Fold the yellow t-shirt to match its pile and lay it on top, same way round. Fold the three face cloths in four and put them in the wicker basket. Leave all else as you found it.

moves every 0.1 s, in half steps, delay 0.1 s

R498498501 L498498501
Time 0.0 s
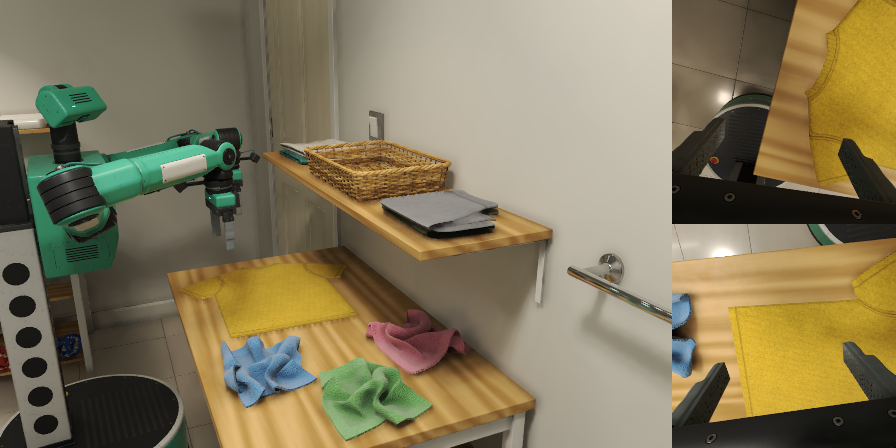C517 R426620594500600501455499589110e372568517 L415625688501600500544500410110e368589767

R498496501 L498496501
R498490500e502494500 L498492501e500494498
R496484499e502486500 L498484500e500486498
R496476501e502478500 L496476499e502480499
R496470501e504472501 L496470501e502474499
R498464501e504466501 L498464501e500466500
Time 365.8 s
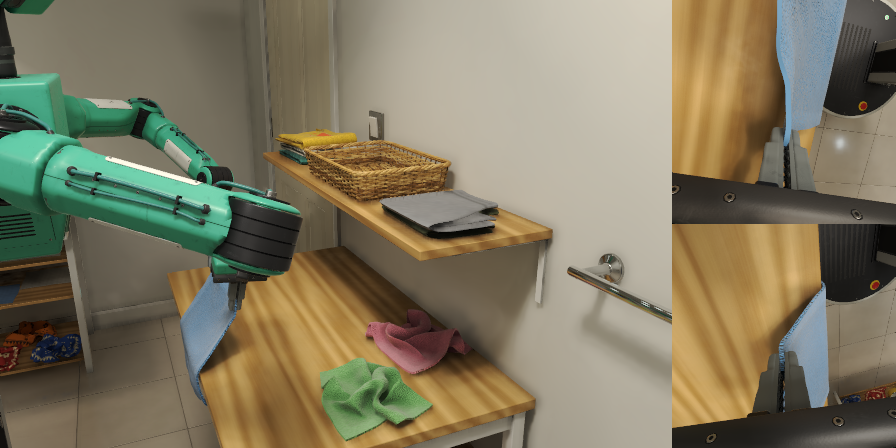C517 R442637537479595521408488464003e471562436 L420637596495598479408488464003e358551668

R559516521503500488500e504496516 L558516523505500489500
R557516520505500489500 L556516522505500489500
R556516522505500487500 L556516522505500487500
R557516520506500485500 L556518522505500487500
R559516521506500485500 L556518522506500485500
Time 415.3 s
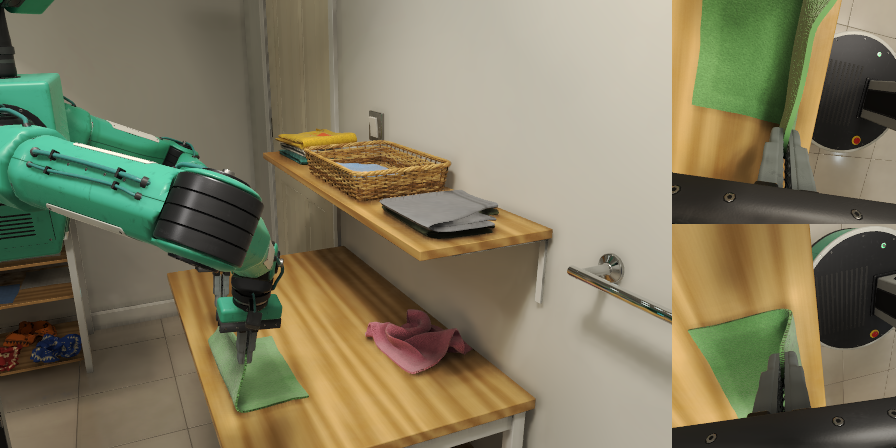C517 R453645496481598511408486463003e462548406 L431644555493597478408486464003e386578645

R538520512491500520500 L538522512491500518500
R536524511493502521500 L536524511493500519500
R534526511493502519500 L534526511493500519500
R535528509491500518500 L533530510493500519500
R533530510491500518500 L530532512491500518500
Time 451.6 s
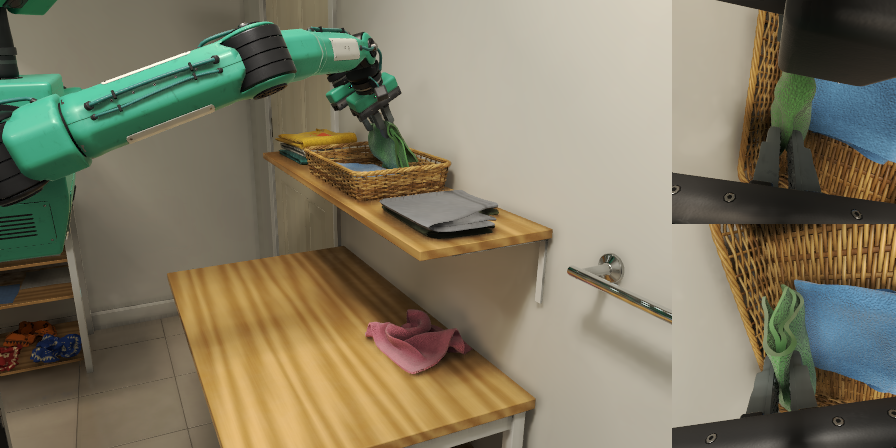C517 R527555592536585538419549468010e466507485 L520552609551586505419549468008e406529637

R470518486 L472516489
R472518487500500502500 L474518489499500504500
R474518487500500502500e504500493 L474520487
R474518487499500504500e501498494 L472520487
R472520487e504504493 L472518489500500502500
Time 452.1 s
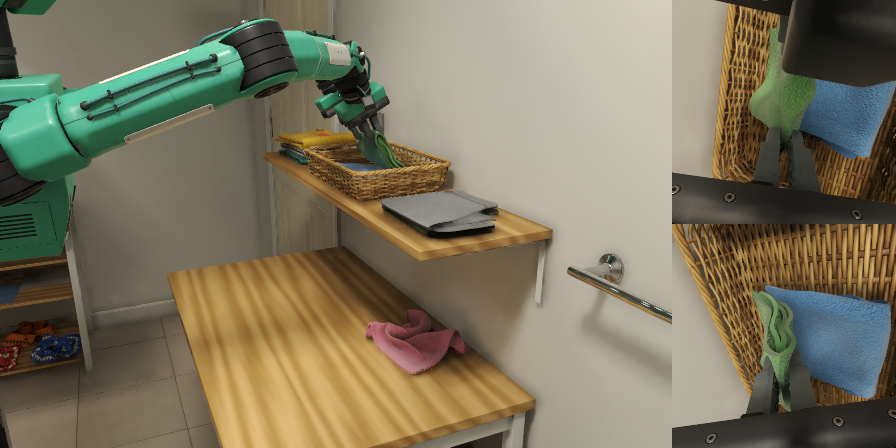C517 R520560589535586538418547468010e468506480 L513557607548588504418547468008e403532641

R472522489 L474518489
R474520487500500502500 L474520487499500504500
R474520487499500504500 L474522489499500504500
R474520487499500506500 L474520489499500504500
R474520487497500505500 L474520489499500506500
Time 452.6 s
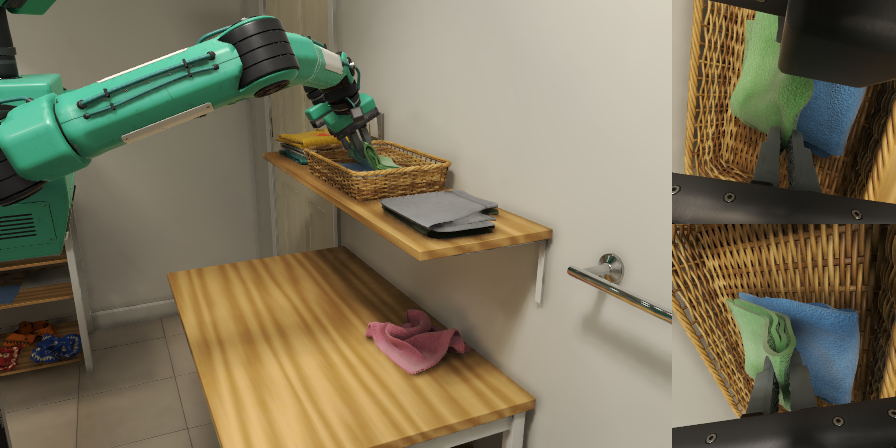C517 R513566587533587537417545467010e468506476 L506563604547588503417545467008e400535644

R472522489 L474520489e495506505
R476520490e502504499 L476518490
R484512492500500502500e502502500 L484510492
hold
L497502497500502502500
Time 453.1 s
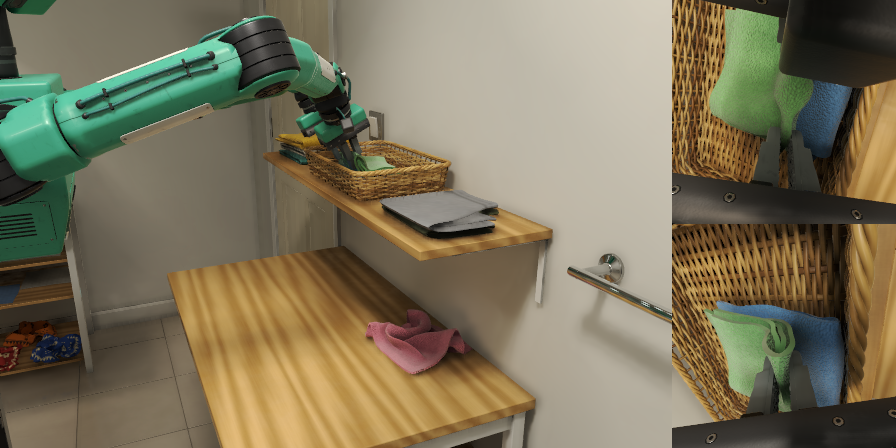C517 R508571584531588536416543467010e469506474 L501568602545589503416543467008e397536647

R500498498500500502500
R499498498 L499498498498500501500
hold
hold
hold
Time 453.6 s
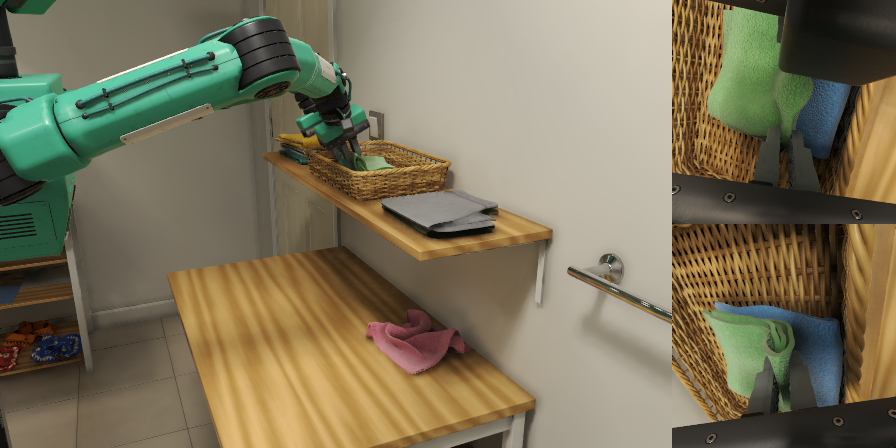C517 R508571584530588536416542467010e469506474 L501568602544590502416542467008e397537647

hold
hold
R497498495 L499496496
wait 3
R500498498500500500510 L498498500500500500510
R502496500500500500514 L500496500500500500515
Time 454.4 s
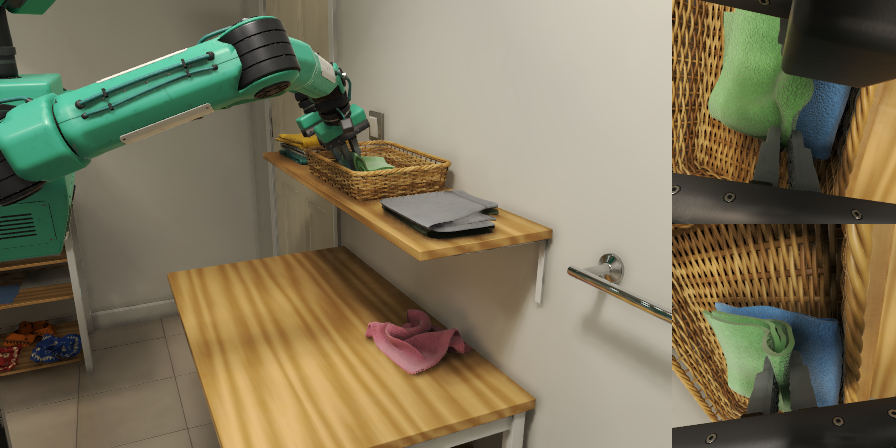C517 R508571584530588536416542467010e469506474 L501568601544590502416542467008e397537647

R502494500 L502492500
R502488500 L504488499
R495478497500500502500 L497478497500500502500
R487468495499500504500 L489468493499500504500
R482454491499500506500 L484452492499500506500
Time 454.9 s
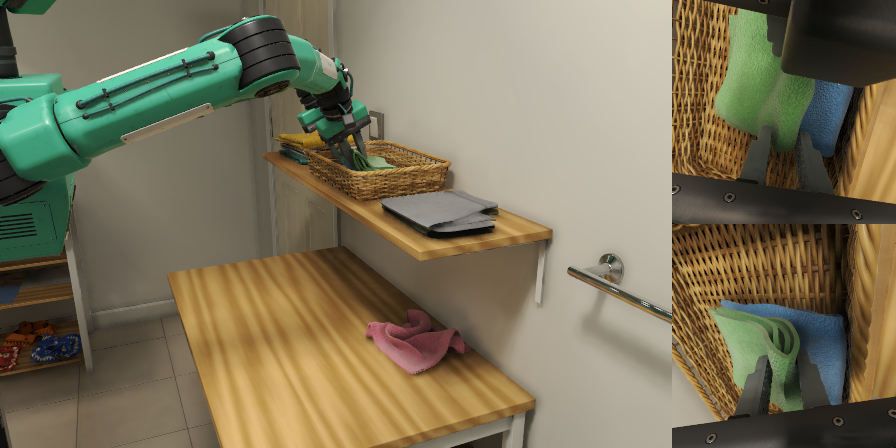C517 R508568584529589536415541466024e469506474 L501565602543590501415541467023e398536646

R482442491496500509504 L484440492498500508505
R489424493494500517500e489482520 L491424496494500515500
R499420498493500521500e487484534 L500418500491500520500
R502444500494500515500 L504444499494500515500
R500480500
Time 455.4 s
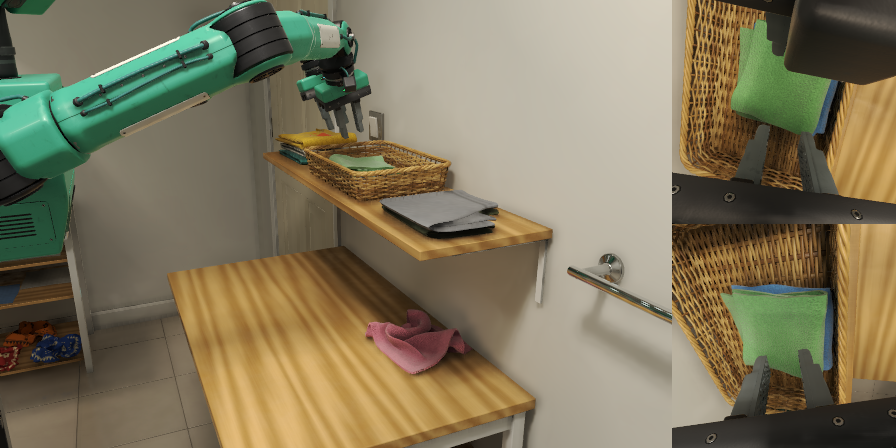C517 R506551583518593531411529465028e466501476 L499548601532595497411529465028e401527642

hold
L496498499500500500500
hold
R495498495500500498497 L495498497500500500497
R472498472 L469500484
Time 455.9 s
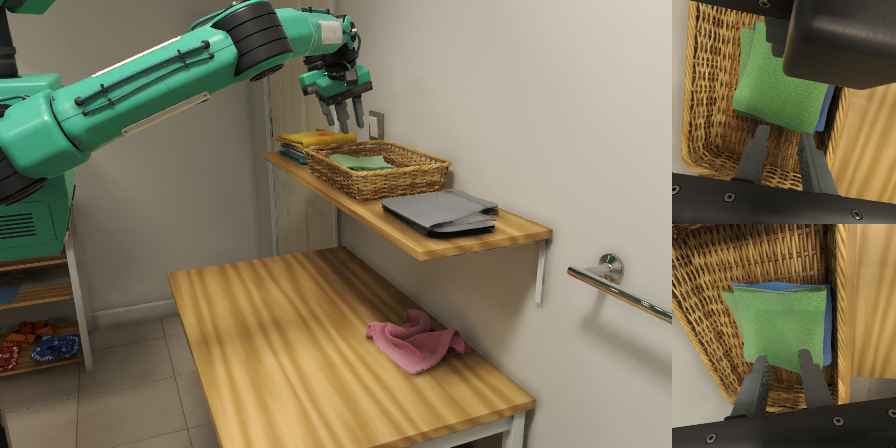C517 R506550584517594530411527464028e466500477 L499547601530595497410527465028e402525640

R444494445498502500500 L434500467500500500496
R426492426e498470425 L412496457
R424492423496500499497 L410496455
R433496423496500499500 L418500459e471502526
R442498428 L427504463
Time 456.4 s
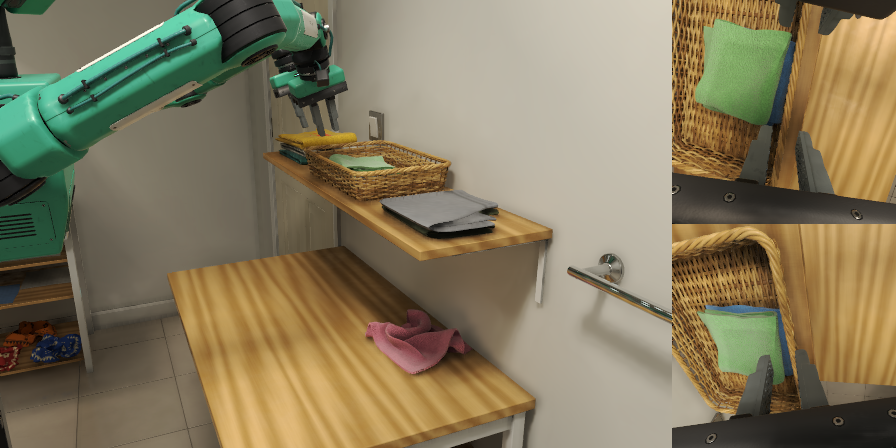C517 R491549568518594529411528465022e465494462 L481547592531595497411528465024e396527647

R451500430496502501500 L436504466
R459500432 L444504469
R465504434496500499500e489492444 L449508473500500500500
R469512435499500496500 L455516472500500498500
R473528434499500496500 L460532471501500496500
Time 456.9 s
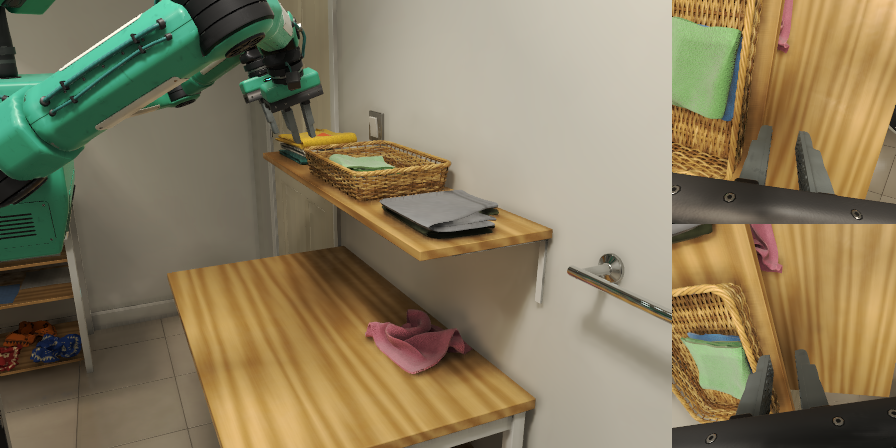C517 R480550550520594526411529465022e463491444 L466550585531595497411528465024e390527652

R480544431499500496500 L464546470503500495500
R484560430499502496500 L468562469
R486568431501502494500e498530444 L471570468501500496500e497528503
R488576431501500494500e497534446 L475578467501500496500
R492580434499500496500e498538448 L479580468501500494500
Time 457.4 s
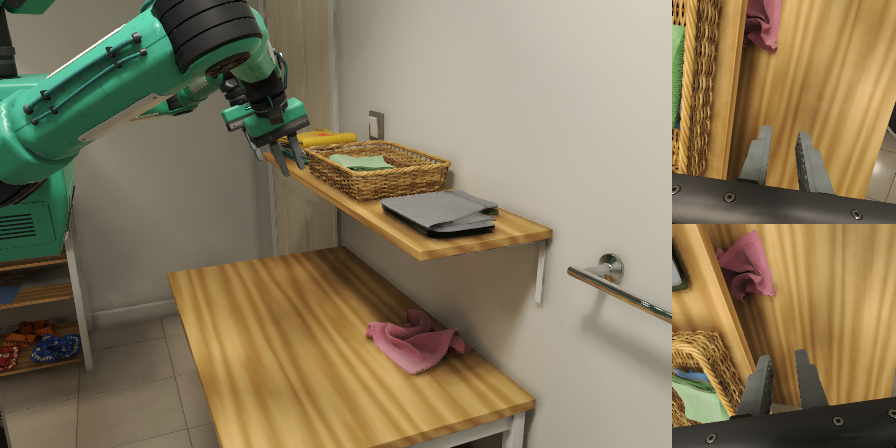C517 R475565532525593527412533466022e461495427 L458565577535594499412533465024e389533653

R499582438499500496500e499542452 L484582471501500494500
R506582442500500494500e500546457 L492580475501500494500
R514578446500500494500e500546459 L499576477503500495500
R519574449500502492500e499544461 L505574481503500495500
R526572453502502490500e498546467 L510572484504500493500
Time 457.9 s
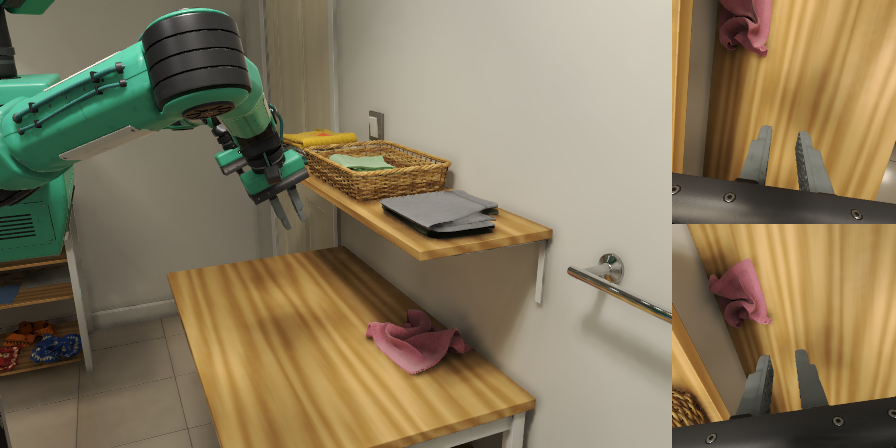C517 R477586517530592527414538466022e460506413 L456587570540592501414538466024e391544652

R530572456502500490500e498550468 L516574485506500491500
R535574457500500490500e499570465 L522576485506500491500
R539576458501502488500e498574467 L528576488506498491500
R543574461501502488500 L532574489505498489500
R542570465503502488500 L533570492505500489500
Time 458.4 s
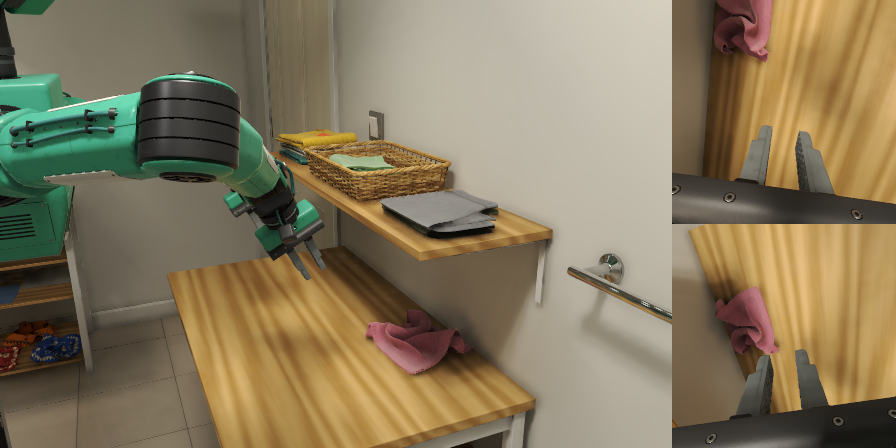C517 R487607505539588528418547468022e459522404 L463607566547588506417546467024e395555647

R540566473502500490500e497556487 L532566494505500489500
R541562477502500490500e497556487 L536562497506500491500
R549556485501502488500 L543556500506500491500
R557552494500502490500 L552552507504498491500
R567546504502500490500 L563550514504498493500
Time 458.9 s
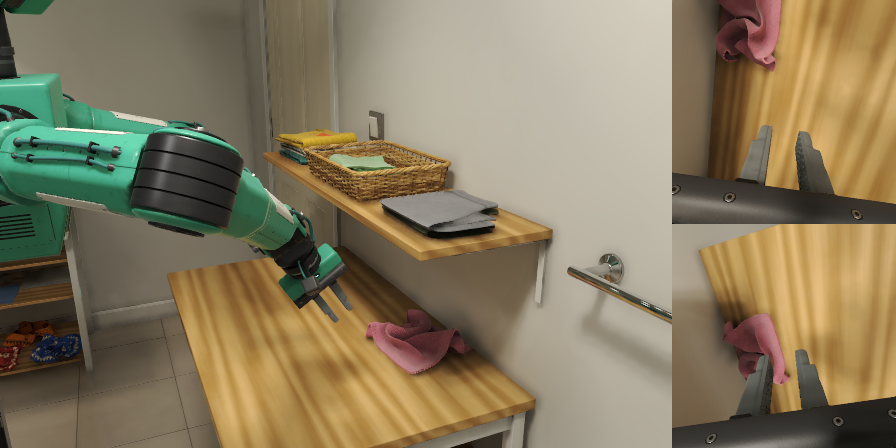C517 R500624499547583529422555469022e458536400 L474624565554583511422555470024e399565641

R575544513502500490500 L573546520504500493500
R584540519502502490500 L579542524504500491500e519514472
R587536524502502490500 L582538527504500491500
R559522519 L559522521
L522506510501500496500
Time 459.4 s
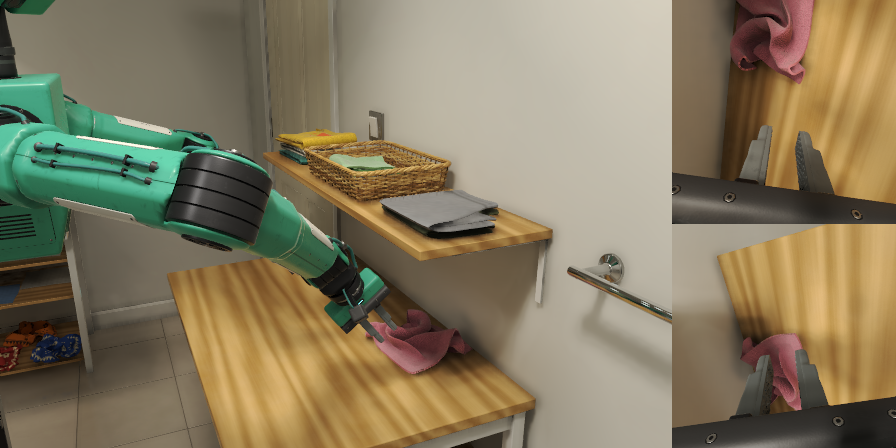C517 R521636503553579530426561471022e464543409 L495636570559579514426561472024e403570633

R500494502
L494496500
R498498501500500498489 L498500501500500500488
R509514515501496496500 L511514505500502498500
R522530528501492494484e516522537 L527532507501506494483
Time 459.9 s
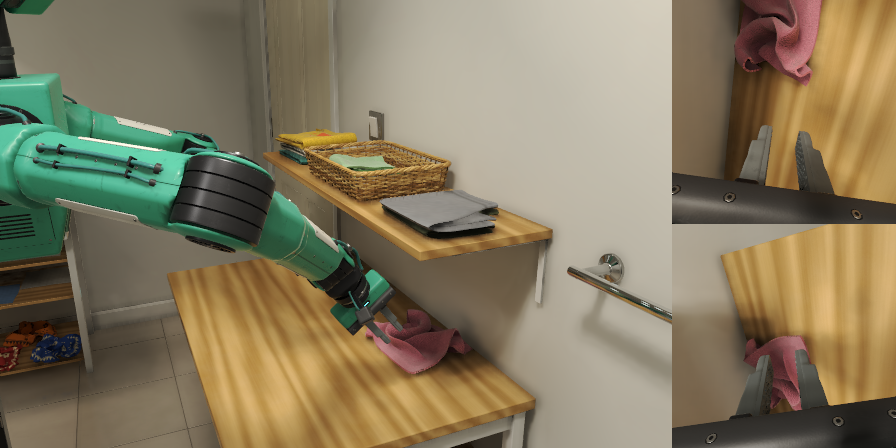C517 R523637503554578531427562471013e465544411 L496637571561578514427562472024e404571632

R525540539500490492500e519530548 L537542509504508493500
R527540542500490490495e517536549 L537540509506508493476
R525538541503490488500 L535538507506508493500
R525536539503488488500 L534538504504510493500
R525538541500490492500 L534538502503508495500
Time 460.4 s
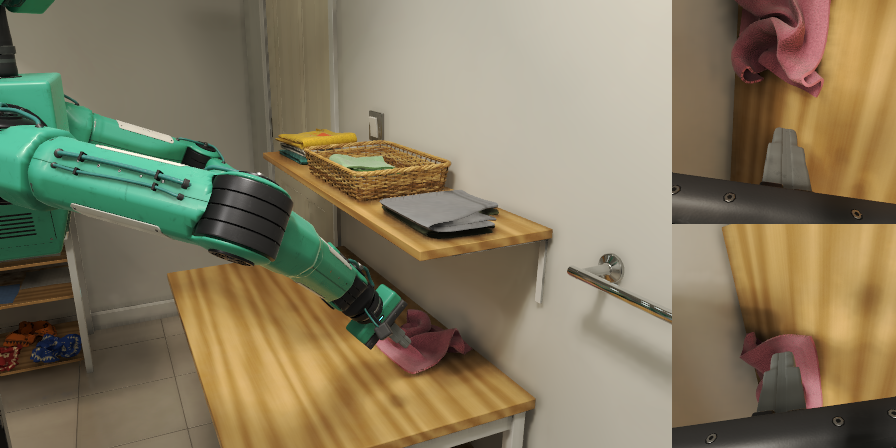C517 R530648514557573537435568466000e468552421 L506648573566574513428567480000e405576627

R526536544500492494500 L534536504503506497500
R526536546499494496500 L534538502504506499500
R524536543499494496500 L534538502504504499500
R526530546500494494500 L533534498502504499500
R522530545500494494500 L532534498502504499500
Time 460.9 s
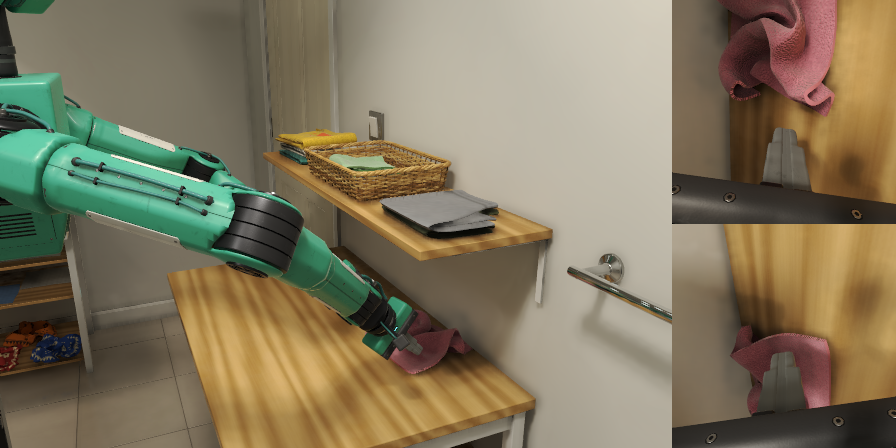C517 R538658525558571541441571461000e471562435 L516659573568573512429569486000e409581617

R515518531 L521522499502504499500
R503508513
hold
hold
R498496500
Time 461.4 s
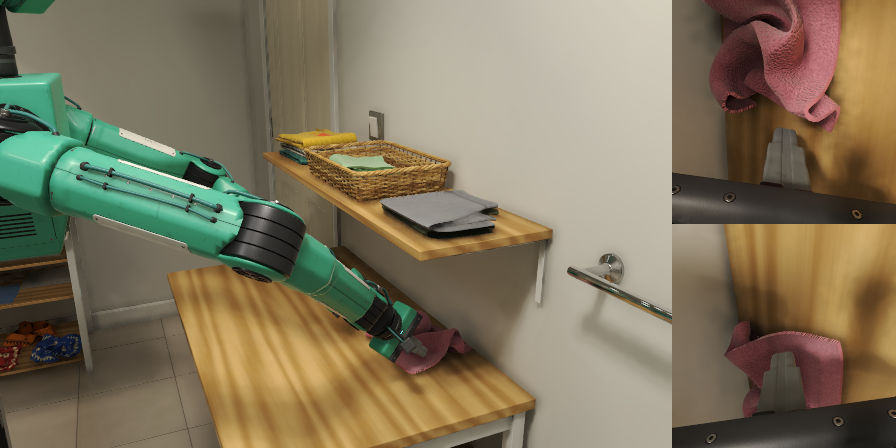C517 R541662531559569542443572460000e471567442 L520663573568572511429569488000e411583611

hold
hold
L497498503
L497498503
hold
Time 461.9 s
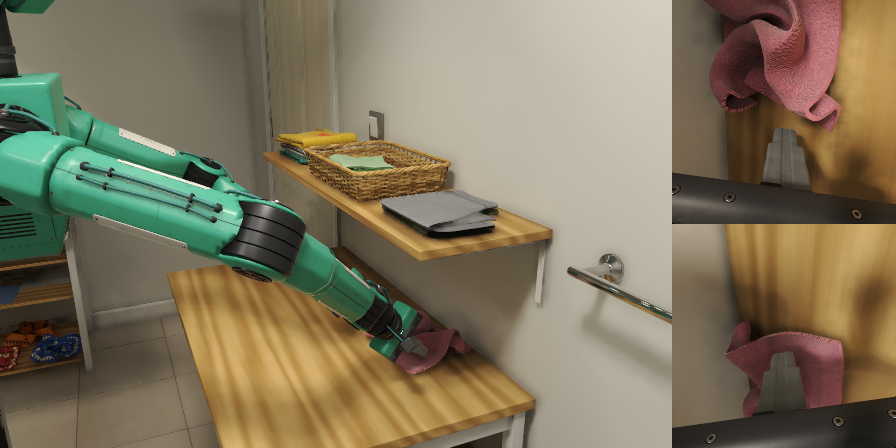C517 R541662531559569542443572460000e471567443 L520663573568572511429569488000e411583611

hold
R498504501 L499506496
R498512501 L502514490
R497514503 L504516484
R497512503 L506510483
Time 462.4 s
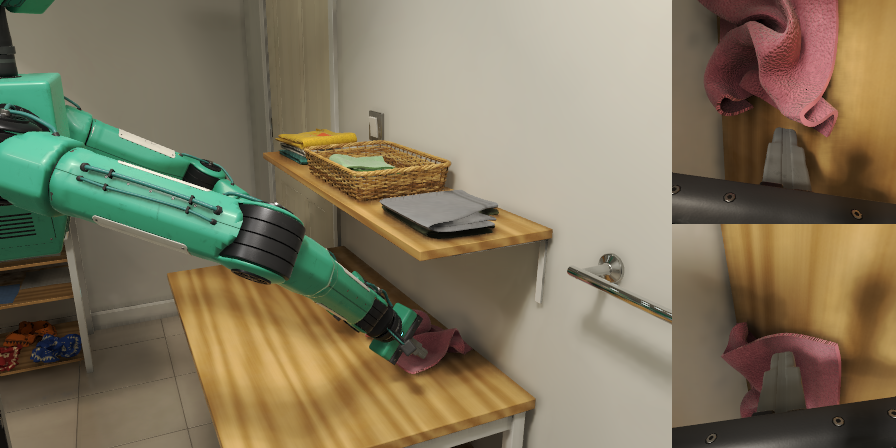C517 R541664531559569542443572460000e471568443 L521665572568572511429569488000e411584610

R497510503 L507506481
R497512503 L509502482
R500514502 L505506487
R498516500 L501510496
R498510500 L496508499e505502487
